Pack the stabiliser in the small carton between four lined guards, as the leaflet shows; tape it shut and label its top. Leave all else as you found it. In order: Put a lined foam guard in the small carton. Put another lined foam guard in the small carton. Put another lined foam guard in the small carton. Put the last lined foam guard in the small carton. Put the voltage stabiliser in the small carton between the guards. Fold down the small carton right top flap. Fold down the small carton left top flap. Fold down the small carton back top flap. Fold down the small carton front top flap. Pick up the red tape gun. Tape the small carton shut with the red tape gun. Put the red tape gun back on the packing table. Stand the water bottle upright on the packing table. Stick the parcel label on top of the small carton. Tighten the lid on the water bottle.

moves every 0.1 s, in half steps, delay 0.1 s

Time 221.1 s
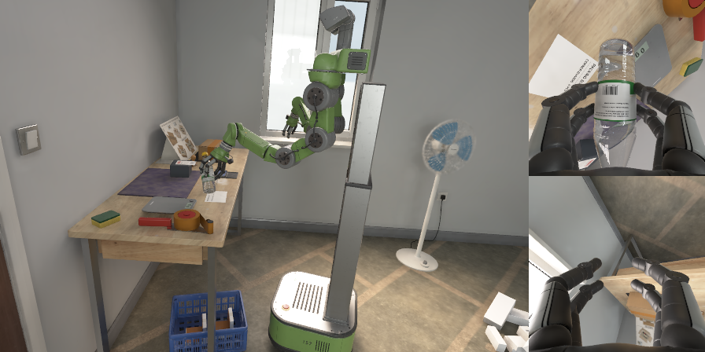C519 R546608777484587547452535420042t519471647i518529647m482529646r482471646e578586681 L438633612451586487442456431045t518529646i518468646m482464646r482533646e533596580

L468484487528464530500
L468488487528464530500
L468492487528466530500
L468494487528466530500
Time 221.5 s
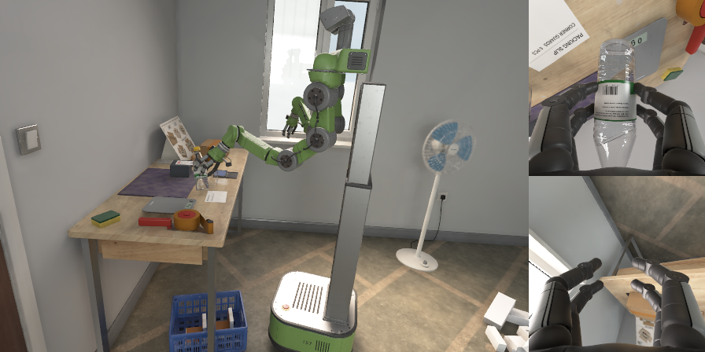C519 R546608777484587547452535420042t519471647i518529647m482529646r482471646e578586681 L429630609435575489476466409045t519529646i518468646m482464646r482533646e536598578

L468498487530466531500
L471504486530466531500
L475508487528466530500
L476508490525468528500
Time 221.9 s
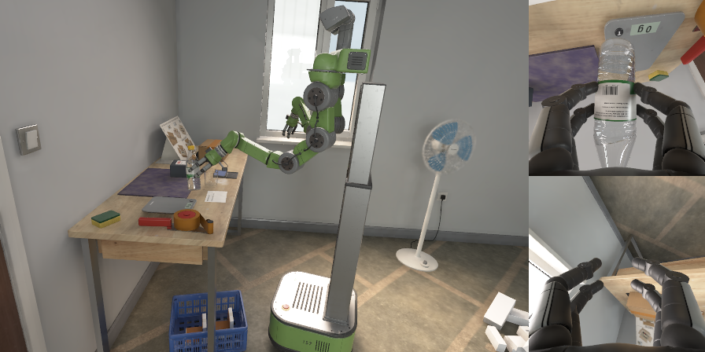C519 R546608777484587547452535420042t519471647i518529647m482529646r482471646e578586681 L422630607424564487502482402045t519529646i518468646m482464646r482533646e536600577

L481508493521474523500
L487504494514482516500
L496502495506492509500
L499498497502498504500
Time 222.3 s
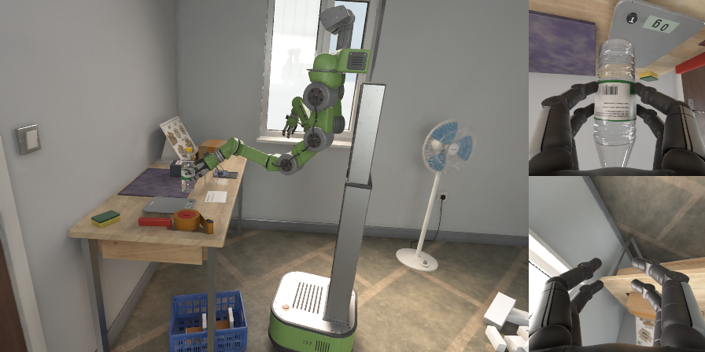C519 R546608777484587547452535420042t519471647i518529647m482529646r482471646e578586681 L417632605418553480523499403045t519529646i518468646m482464646r482533646e535602578

hold
hold
B499500500
B491500500
